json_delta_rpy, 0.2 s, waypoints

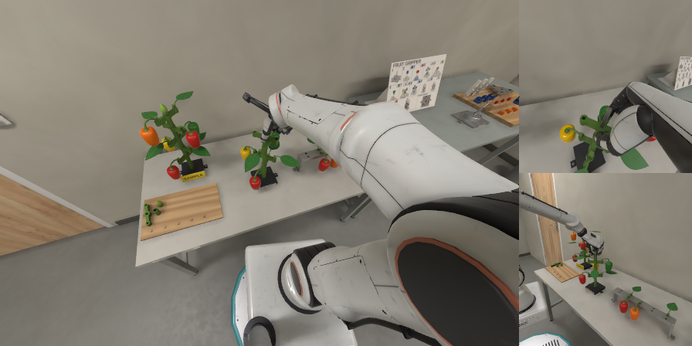R 572 67 318, 18 30 -94, 86 -51 0, 16, tips 22 40 176, 22 90 178, 10 64 89, -15 61 80, -31 59 72. Base. Camera 14 150 801, 60 -6 -80, -9 -100 0

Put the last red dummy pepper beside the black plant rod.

{"arm": {"position": {"x": -1.6, "y": -1.2, "z": 3.4}, "grip": 0.16, "thumb": {"thumb_x": 0.1, "thumb_y": -3.6, "thumb_z": 0.0}, "index": {"index_x": -1.0, "index_y": 6.0, "index_z": 0.0}, "middle": {"middle_x": 0.0, "middle_y": -1.0, "middle_z": 6.0}, "ring": {"ring_x": 0.0, "ring_y": -1.0, "ring_z": 5.0}, "little": {"little_x": 0.0, "little_y": -1.0, "little_z": 5.0}}, "base": {"forward": 0.0, "left": 0.1, "turn_left": 0.0}}
